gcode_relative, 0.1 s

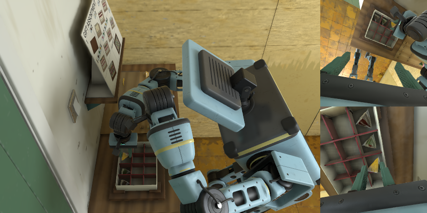R 583 -20 97, 2 0 -100, 100 -6 2, 30. L 451 113 371, 3 -16 -99, 11 -98 16, 110. Camera 473 722 1150, -4 -69 -72, -100 7 -1

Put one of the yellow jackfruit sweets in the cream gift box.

T1 G91 G1 X-0.4 Y-0.1 Z-1.0 A0.0 B0.0 C0.0 S25.5
T2 G91 G1 X0.1 Y0.0 Z0.0
